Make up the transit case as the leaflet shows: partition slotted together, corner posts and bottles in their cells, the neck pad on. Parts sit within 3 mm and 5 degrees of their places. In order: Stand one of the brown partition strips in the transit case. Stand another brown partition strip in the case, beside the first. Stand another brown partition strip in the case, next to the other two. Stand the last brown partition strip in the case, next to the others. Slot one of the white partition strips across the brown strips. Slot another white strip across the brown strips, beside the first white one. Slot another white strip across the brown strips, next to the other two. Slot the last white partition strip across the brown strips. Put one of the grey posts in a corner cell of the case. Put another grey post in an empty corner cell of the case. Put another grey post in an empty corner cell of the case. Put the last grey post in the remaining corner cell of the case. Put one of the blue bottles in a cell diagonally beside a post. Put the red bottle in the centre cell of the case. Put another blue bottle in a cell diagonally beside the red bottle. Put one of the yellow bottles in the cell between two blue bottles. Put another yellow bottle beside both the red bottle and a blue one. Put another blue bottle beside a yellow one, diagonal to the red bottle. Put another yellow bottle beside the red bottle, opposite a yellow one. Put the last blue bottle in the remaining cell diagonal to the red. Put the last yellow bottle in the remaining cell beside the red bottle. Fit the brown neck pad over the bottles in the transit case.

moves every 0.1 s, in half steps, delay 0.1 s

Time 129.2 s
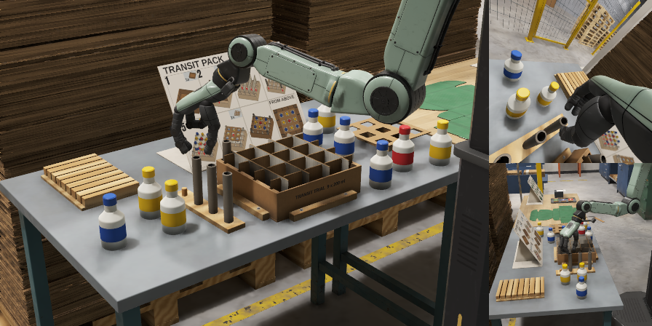C524 R465660636500600500406500534035t519529648i531583650m508583650r487548580e566613583

R500502500t500501500i500498500m501498500
R500512500500500498500t500505500i500495500m501495500
R500524500m500495500
R500528502t500504500i500495500m500495500
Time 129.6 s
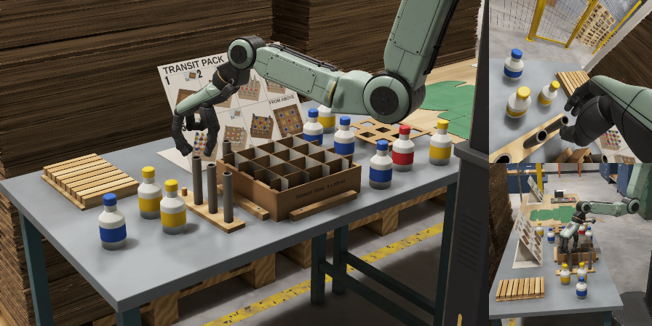C524 R465662636500600500406500534030t519531648i531580650m509580650r487548580e566613583

R500528500t500504500i500495500m500495500
R500526500i500495500m500495500
R500522500t500504500i500495500m500495500
R502512500t500504500i500495500m500495500
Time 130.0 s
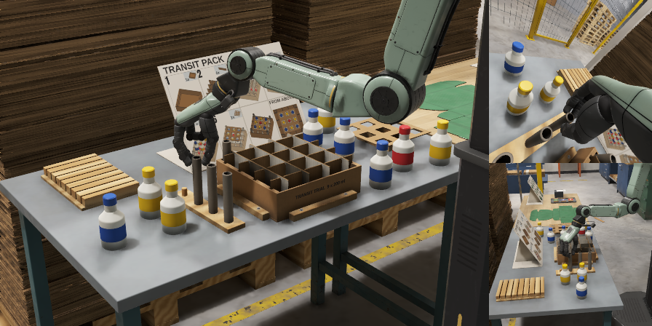C524 R465668636500600500406500534018t520536649i531574650m508573650r487548580e566613583

R502504500t500504500i500495500m500495500
Rt500501500i500499500m500499500
Rt501506498i499497498m500498498r500500499
Rt501513496i499495497m499496497r500500496
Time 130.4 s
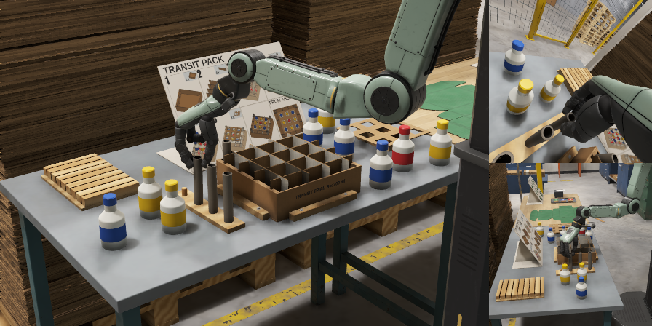C524 R465669636500600500406500534015t520537649i531571650m508571650r487548579e567613583

Rt501516495i499493497m499494497
Rt501514496r500500496
Ri499493498r500500497
Rr500500497
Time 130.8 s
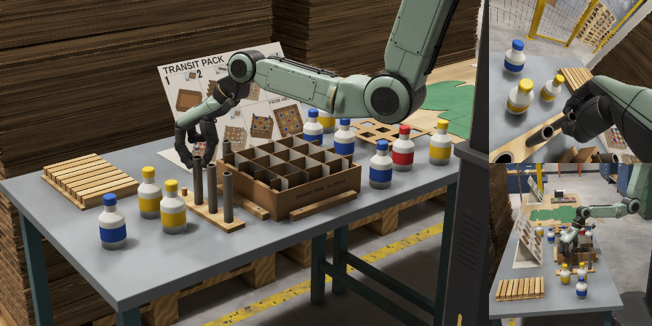C524 R465669636500600500406500534012t519539648i531571649m508571649r487548574e567613583

Rr500500497
Rm500494498r500501497
R500496500
R500478500t503513497i498493498r500501497
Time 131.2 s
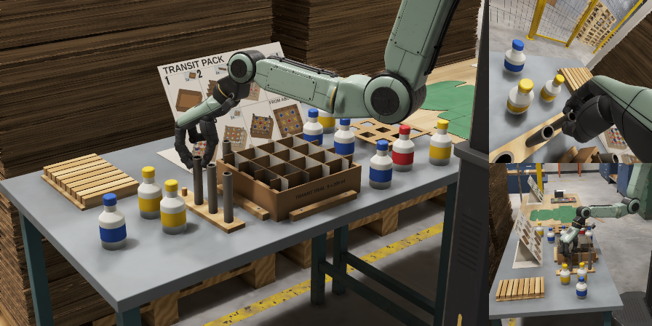C524 R465668636500600500406500534012t519539648i531571649m508570649r487549571e567613583

R503454505
R517432519
R534420533t502513496r500502498
R544416545
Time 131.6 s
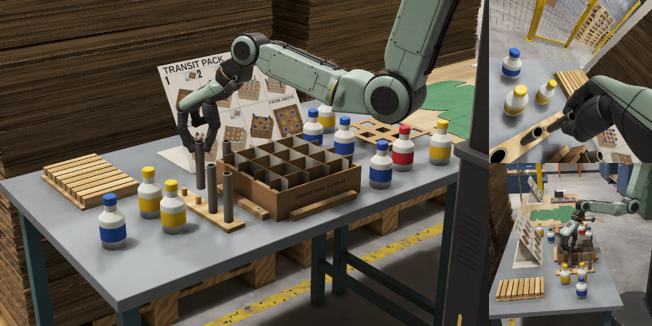C524 R468657639500600500406500534012t519540648i530572650m508570650r487550569e567613583

R547418551
R554426556
R560436561498502498500
R567452568
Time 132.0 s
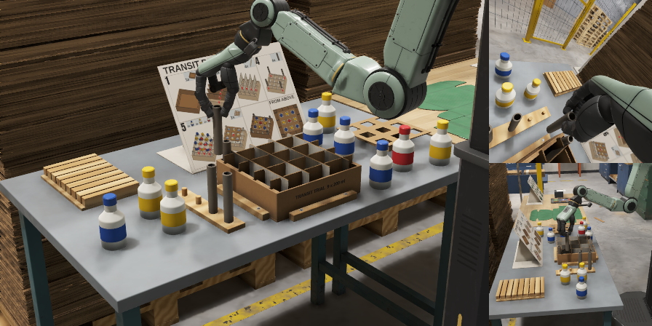C524 R479640650500600500406500534012t519540648i530572650m508570650r487552567e567613587

R572468573
R576484576
R576496578
R576504578500502498500
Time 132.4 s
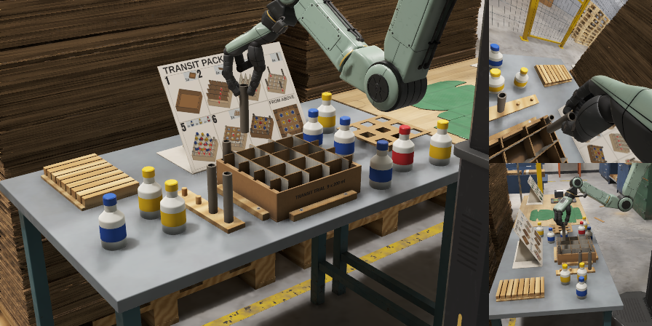C524 R497634668500600500406500535012t519540648i530572650m508570650r487552567e570611596

R576512578
R574520576
R572526573
R568532571500502500500
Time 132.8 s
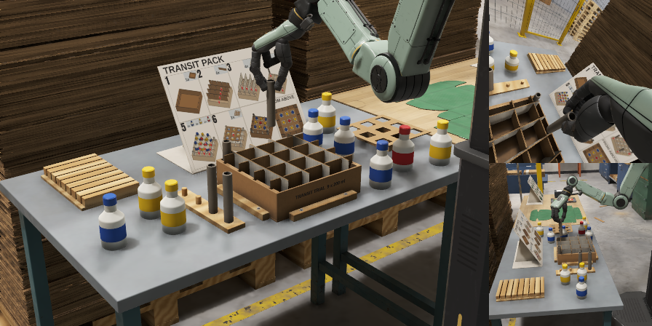C524 R514638685500600499407500536012t519540648i530572650m508570650r487552567e573609604

R563536566
R549532550
R532522533502502498500
R516512514
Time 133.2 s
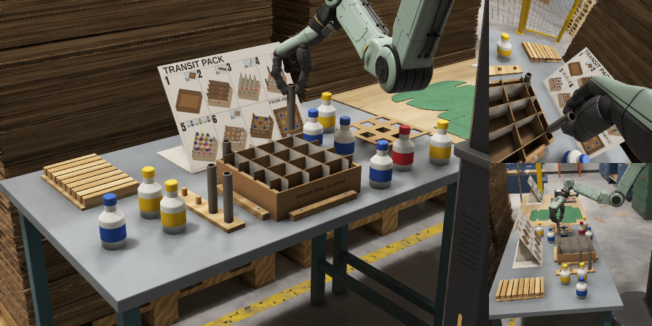C524 R525645697500600499407500537012t519540648i530572650m508570650r487552567e576607610

hold
hold
hold
R501506504502500500500
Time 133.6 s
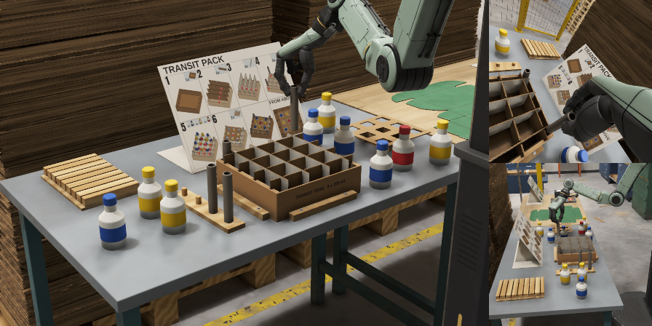C524 R526645697501600500407501537012t519540648i530572650m508570650r487552567e577607610

R503514510504500503500
R503520507
R502522500
R499520492
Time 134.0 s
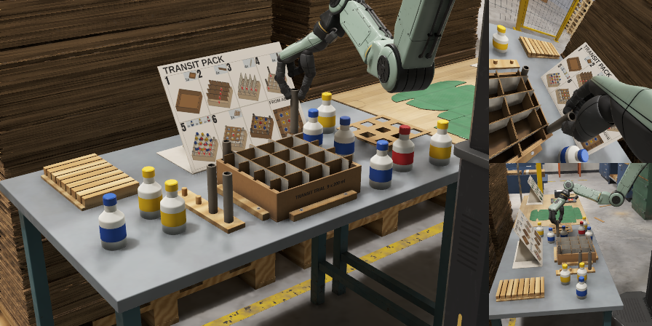C524 R527649698499600501407499537012t519540648i530572650m508570650r487552567e577608609

R498518488
R497520492
R498524498
R500530502502500500500
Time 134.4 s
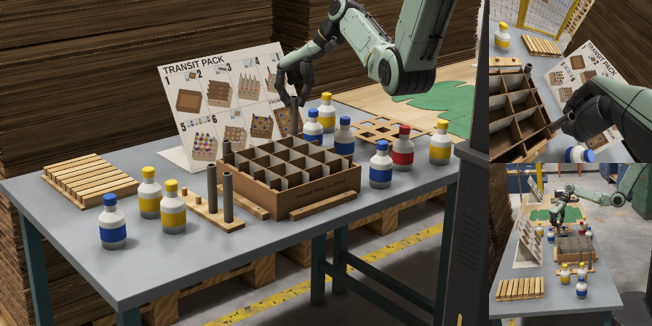C524 R526654697500600501407499537012t519540648i530572650m508571650r487552567e577608607

R502534502
R502540502
R500544502
R500546502
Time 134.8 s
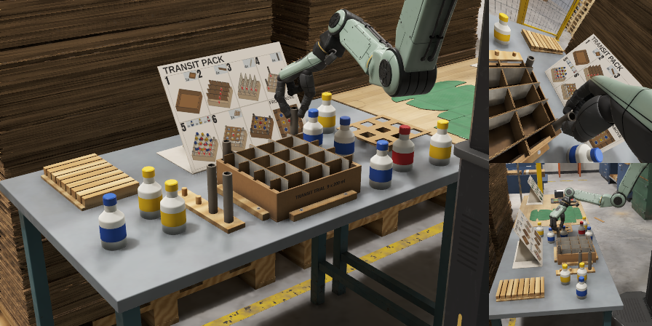C524 R526663697499600502407499537012t519540648i530572650m508571650r487552567e578609607

R500544502
R500534500
R500520500
R500510500
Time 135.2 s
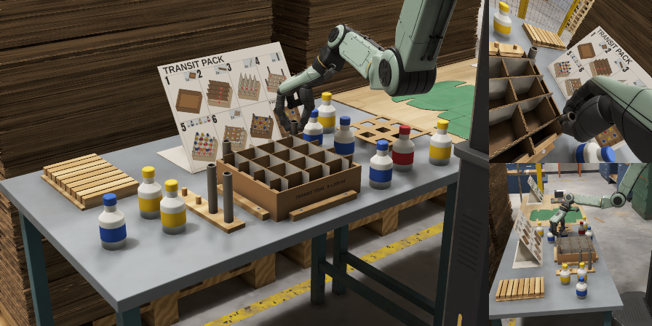C524 R526670698499600502407499537012t519540648i530572650m508571650r487552567e577609607

hold
hold
Rt501506499i499496499m500497499
R500504500t500499500i500499500m500499500
Ri500501500m500501500
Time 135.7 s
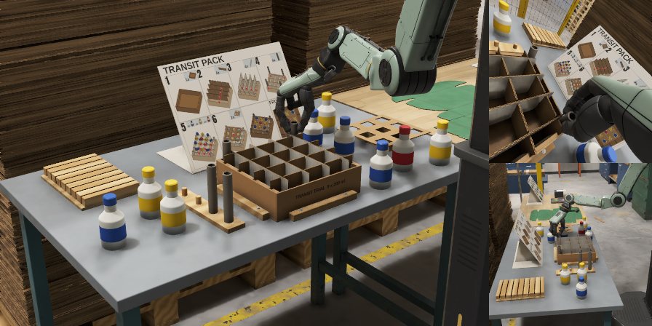C524 R526671698499600502407498537013t519539648i530572650m508571650r487552567e577609607

hold
Rt500500499i500502500m500502500
Rt500499500m500502500
Rt500495500i500506500m500506500r500500501
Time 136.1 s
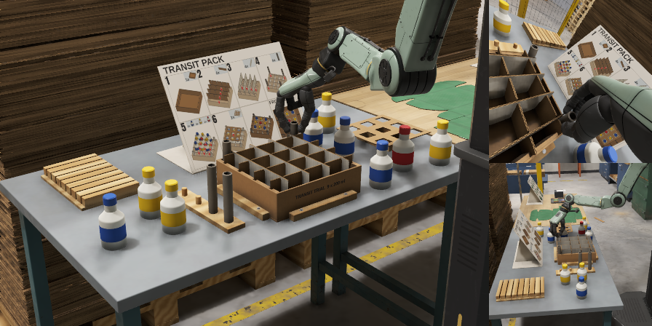C524 R526671698499600502407499537017t519537648i531574650m508573650r487552567e577609607

R500496500t500491501i500509500m500510500r500498506
R500478500m500509500r500497508
R500456498t500496500i500505500r500497508
R495436491500498500500r500499506
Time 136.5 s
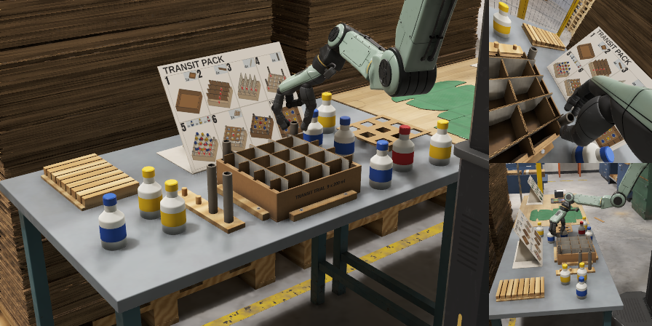C524 R526666698499600502407498537034t519529649i531582650m508583650r487549575e578609606

R487428480498496500500r500500504
R467452453r500500503
R448484426498496500500
R438498412
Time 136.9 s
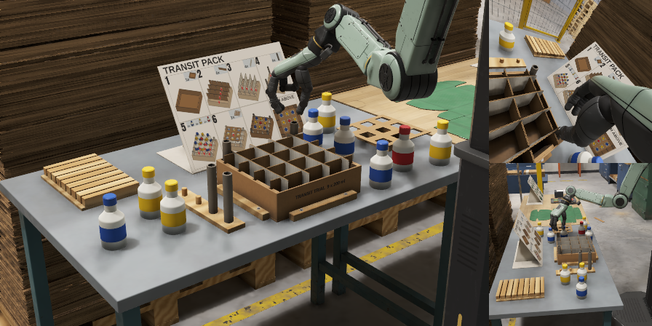C524 R519656688499600502406499535035t519529648i531583650m508583650r487548579e577611600

R436500410498496500500
R438502410498496500500
R440502412498496500500
R440500412498496502500
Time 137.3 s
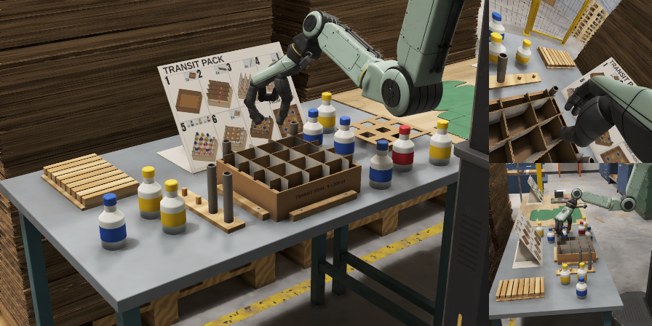C524 R505656668500600501405500532035t519529648i531583650m508583650r487548580e576614588

R438500412498496502500
R438502412
R440504412498496500500
R440508412498494502500
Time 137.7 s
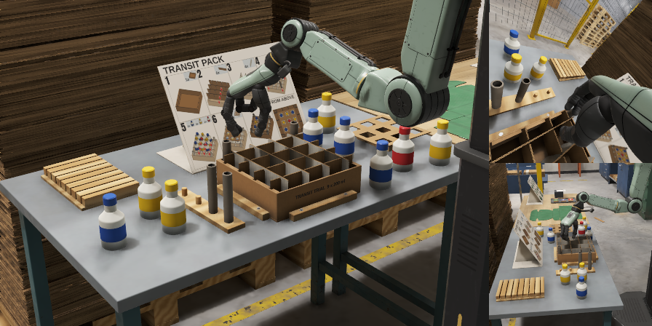C524 R493656650500600501405500530035t519529648i531583650m508583650r487548580e577615582

R440508414500496502500
R441510417500496502500
R445512421498496502500
R457510437
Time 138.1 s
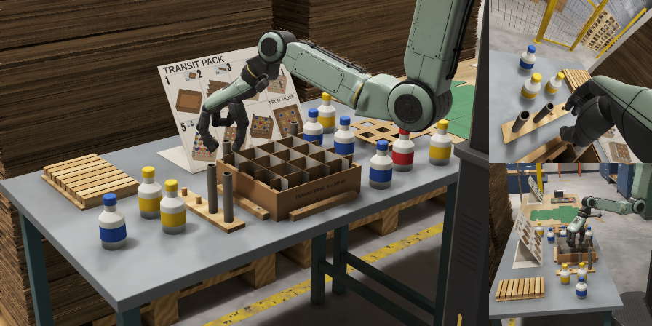C524 R478659629500600500404500527035t519529648i531583650m508583650r487548580e577616576

R472506459
R486504482
R497502495
R500500500500498500500
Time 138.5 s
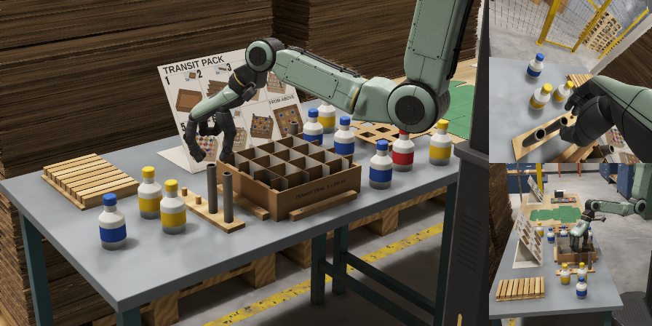C524 R474660624500600500404500527035t519529648i531583650m508583650r487548580e577616575

hold
hold
R500514502t501501500i500498500m500499500
R502526502498500500500t501504500i500495500m500495500
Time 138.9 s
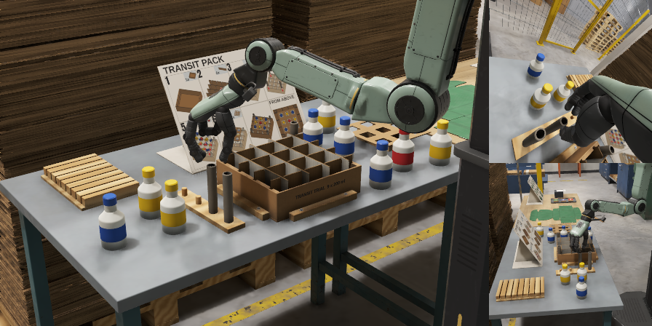C524 R474661624500600500403500526034t519529648i531583650m508583650r487548580e577615576

R502528500i500495500
R500528500t500504500i500495500m500495500
R500526500t500503500i500495500m500495500
R500522500t500503500i500495500m500495500
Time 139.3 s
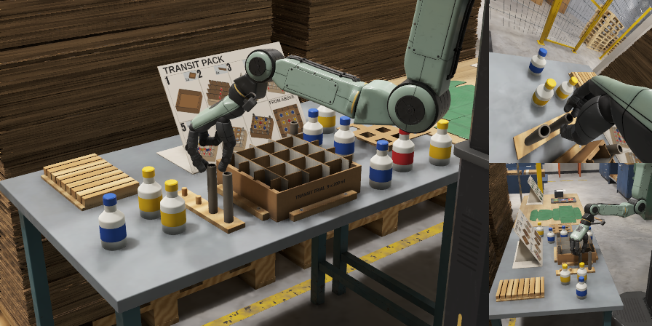C524 R474667624500600499403501526023t520534648i531576650m508577650r487548580e577616575

Rt500503500i500495500m500495500
Rt500503500i500495500m500495500
R500500500t500504500i500494500m500495500
Rt500499500i500494500m500498500
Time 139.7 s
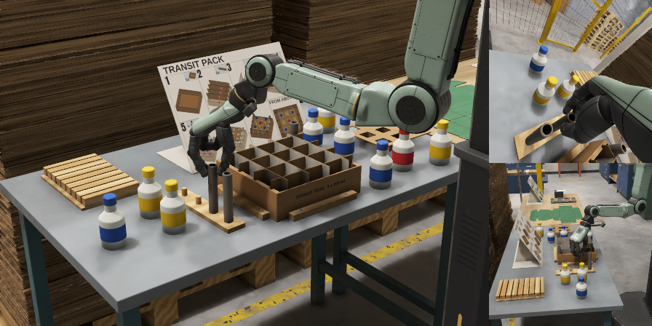C524 R474669624500600499403500526016t520536649i531571650m508571650r487548580e577616575

Rt500505499i499498499m500498499r500500499
Rt501512497i499497498m500496498r500500497
Rt501515496i499496498m500496498r500500496
Rt501511497i499496498
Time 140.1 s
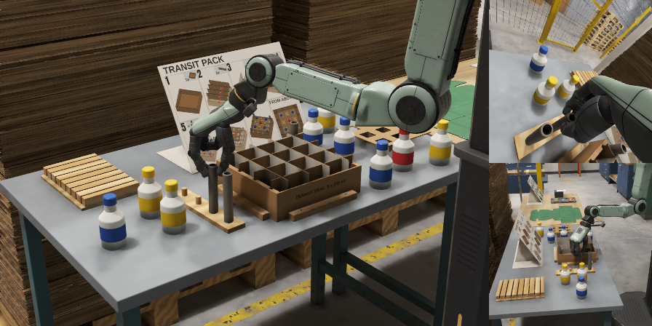C524 R474669624500600499403500526013t520538648i531570650m508571650r487548577e577616575

Rt500511497i499494498m500494497r500500496
Ri499493498
Rr500500497
R500496500r500501497
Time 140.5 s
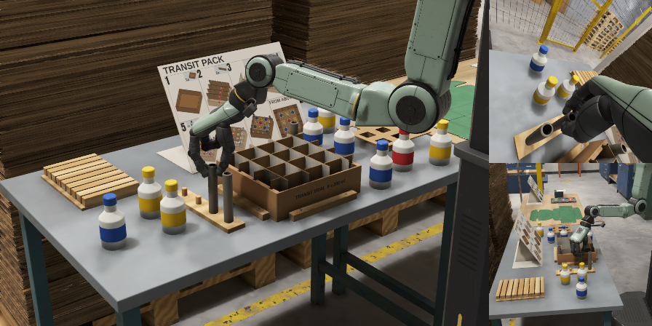C524 R474669624500600499403500526013t520538648i531570650m508570650r487548573e577616575

R502480500t501512497r500501497
R504460501r500501497
R512436500500494500500m499494498r500501497
R522418499500488500500t501514496m499493497
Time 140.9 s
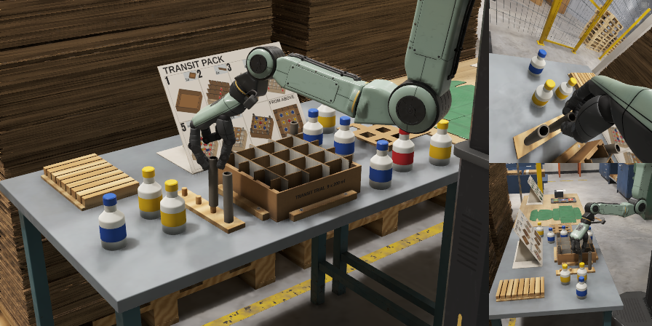C524 R475660624500600500403500524013t520538648i531570650m508570650r487550569e577616575

R531410498500484500500t501515496i498492497r500502499
R539412498500480500500r499502499
R553424498498478500500
R571440496498478498500
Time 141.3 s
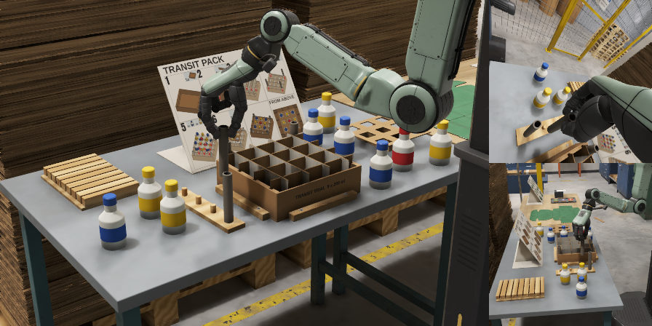C524 R484641623499600500401499510012t520538648i531570650m508570650r486552567e579616576

R588468495498478498500
R594498494498480498500
R590522495498482498500
R579538495498482498500
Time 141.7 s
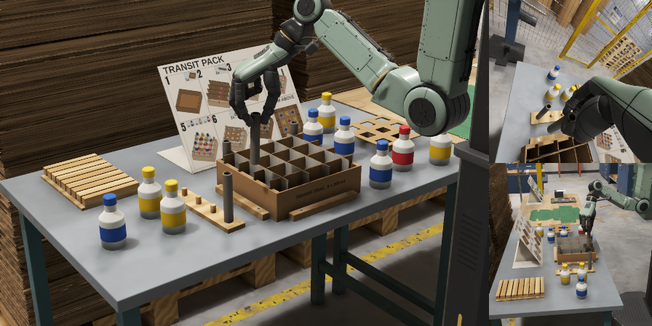C524 R502638622499600500400499497012t520538648i531570650m508570650r486552567e584616572

R557538496500486498500
R535530497500490498500
R516516498
hold
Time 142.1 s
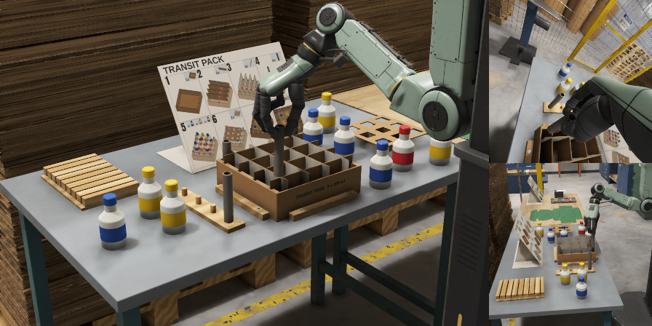C524 R513645622499600500401499487012t520538648i531570650m508570650r486552567e590616564

hold
R500500500
R500502500500500498500
R501508496
R501514494499500496500
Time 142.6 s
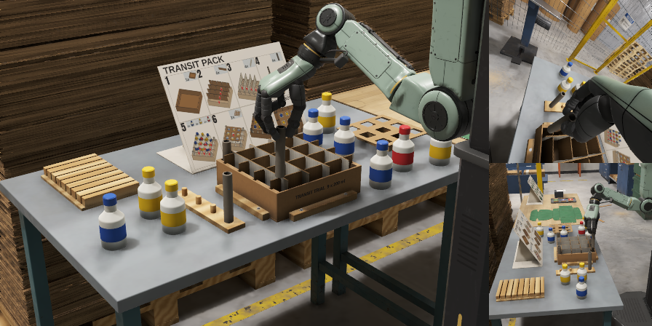C524 R513646621500600500401500487012t520538648i531570650m508570650r486552567e590616564

R501518496
R500518500
R501518508
R502518512
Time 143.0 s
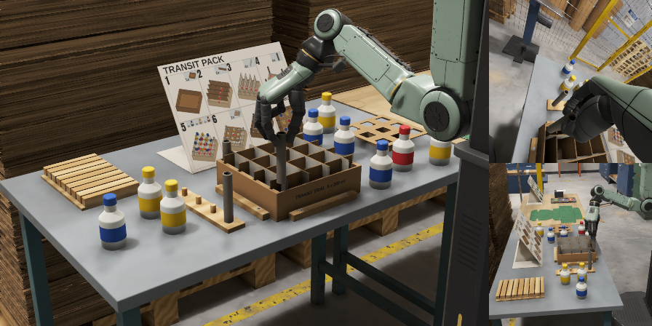C524 R513650621502600499401502487012t520538648i531570650m508570650r486552567e590616564

R501520508
R500524502
R500530498
R501534496500500502500
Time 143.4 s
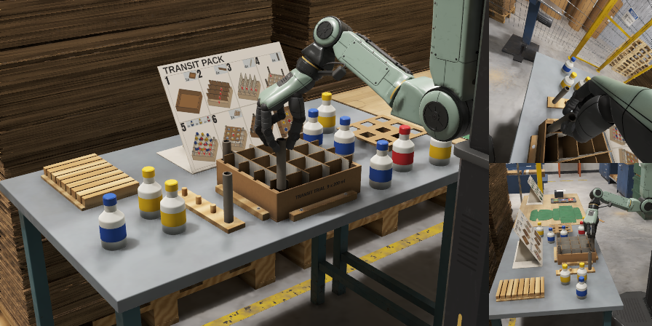C524 R513655622502600499401502487012t520538648i531570650m508570650r486552567e591616564

R501540496
R500544498500500500500
R498546498
R498544498
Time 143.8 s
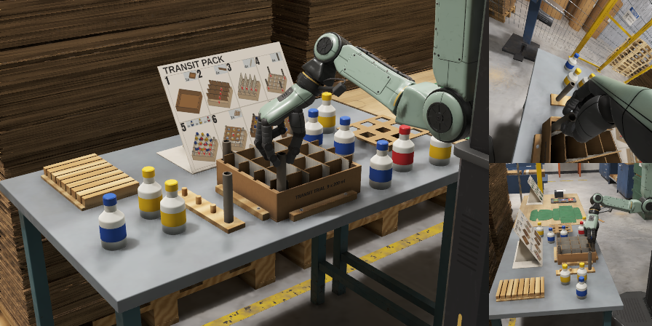C524 R513664622502600498401502487012t520538648i531570650m508570650r486552567e592616562

R500532500
R502520500
R502510500
hold
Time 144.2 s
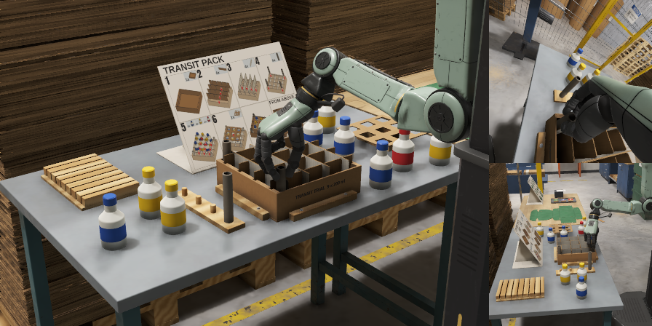C524 R513671622502600498401502487012t520538648i531570650m508570650r486552567e592616562

hold
R498502500t500511497i499494498m500495498
Rt500504499i500498499m500498499
R500502500t500499500i500501500m500501500
hold
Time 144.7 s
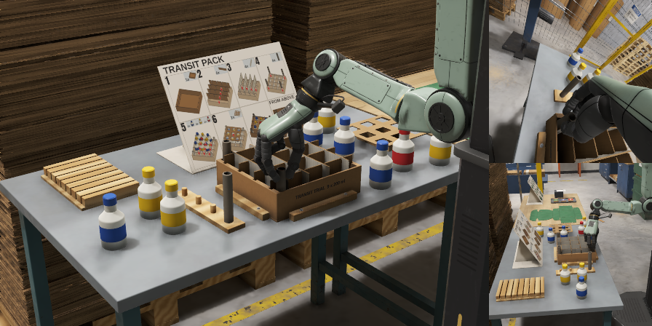C524 R513671622502600499401501487015t520537649i531571650m508571650r486552567e592616562

Rt500499500i500501500m500501500
Ri500501500m500501500
Rt500497500i500503500m500503500
R500498500t500493500i500509500m500509500r500498503
R500482500t500491500i499512500m500511500r501497507
R500464500t500494500i500509500r501497508
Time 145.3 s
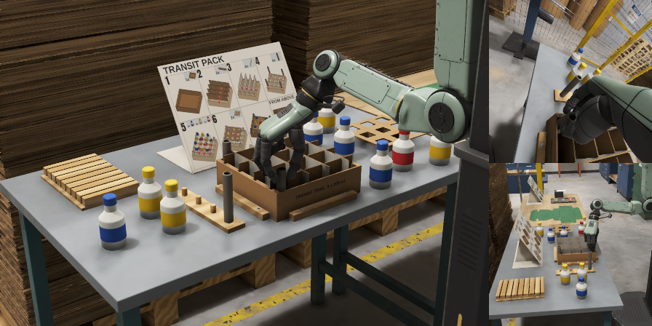C524 R513671622502600499401502487022t520533649i531575650m508575650r486551568e592616562

R500446500500504500500t500499500i500504500r501498507
R494436499500508500500r500500505
R467450489502514500500r500500504
R436470479502520500500
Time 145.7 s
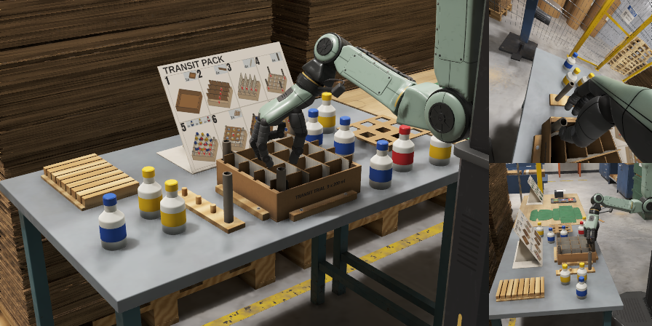C524 R512659621501600499400501492036t520529649i531583650m508584650r487548578e592616562

R419486474500520500500
R413498473500518502500
R417510474502518502500m501500500
R427516475501516504500
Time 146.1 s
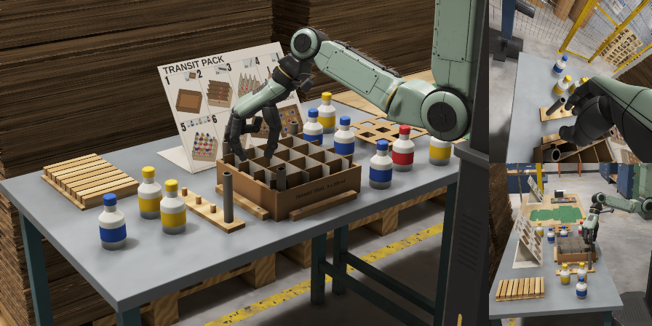C524 R494656616502600500400502507035t520529649i531583650m508584650r487548580e589616567

R446516480501512504500
R464512487500508502500
R482508495500504502500
R496504499
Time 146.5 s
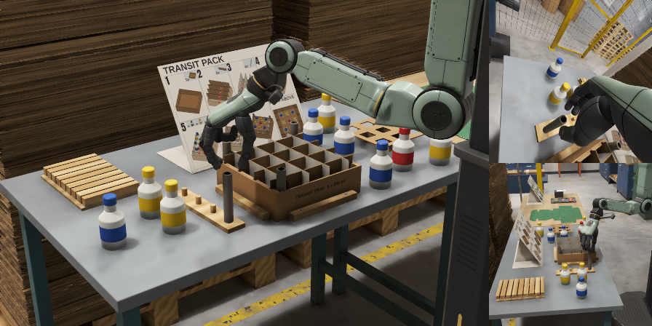C524 R483659612501600500401501515035t520529649i531583650m509584650r487548580e587616569

hold
hold
R500500500
R500502500t500502500i500498500m500499500
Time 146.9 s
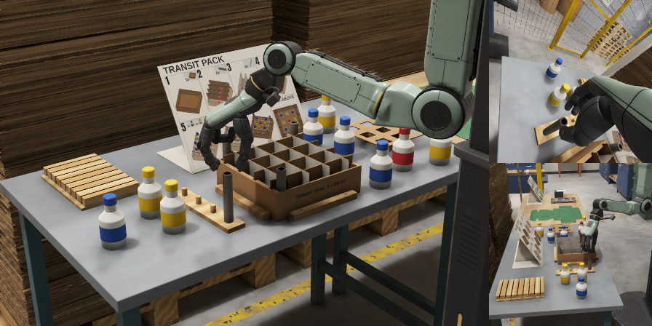C524 R483660612500600500401500515035t520529649i531583650m509584650r487548580e587616569

R502512502500502500500t500505500i500495500m500495500
R504524503i500495500
R502530500t499504500i500495500m500495500
R500528500t499504500i500495500m500495500
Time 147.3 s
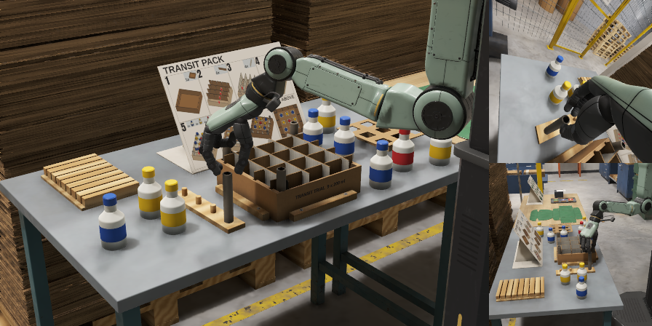C524 R483663612500600500401500516026t520534649i531579650m509579650r487548580e588616569

R500526500t500504500i500495500m500495500
R500522500t500504500i500494500m500495500
R500512500t500504500i500494500m500495500
Rt500504500i500494500m500495500
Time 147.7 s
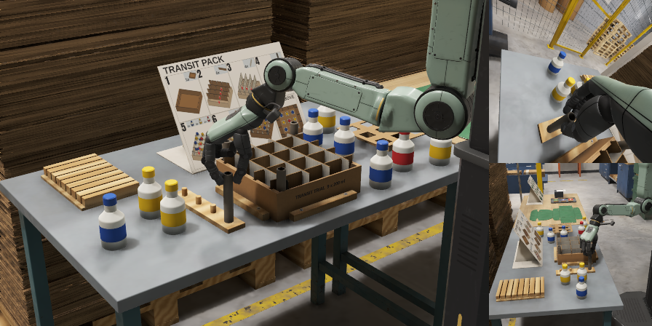C524 R483669612500600500401500516016t520538649i531573650m509573650r487548580e588616568

Rt500503499i499498499m500499499
Rt501509497i499497498m499498498r500500498
Rt502515495i499495497m499495497r500500496
Rt501515495i499493497
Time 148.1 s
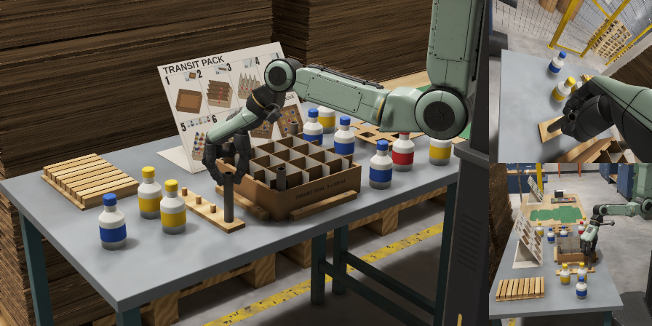C524 R483669612500600500401500516013t520540648i531571650m508572649r487548578e588616568

Rm500493498r500500496
Ri498492498r500500497
Rr500500497
Rr500501497
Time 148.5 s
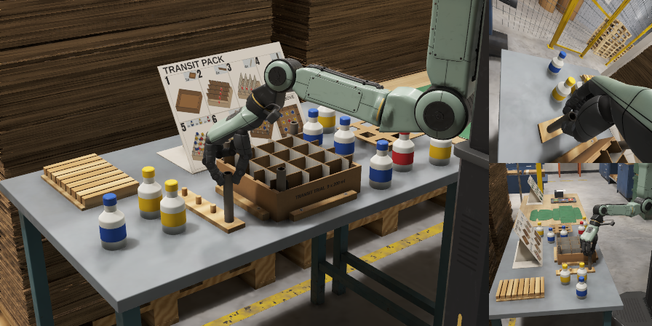C524 R483669612500600500401500516012t520540648i531571650m508572650r487548573e588616568

hold
R500496500r500501497
R502478500
R506456503r500501497
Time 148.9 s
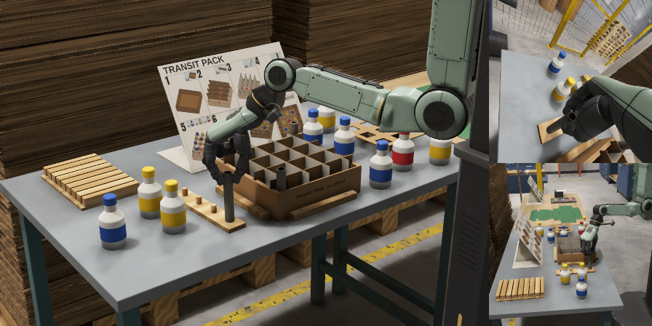C524 R483667612500600500401500516012t520540648i531571650m508571650r487550570e588616568

R522436513498502500500
R539422522498504500500
R551416528500504500500t500513496r499502499
R558418533500504498500
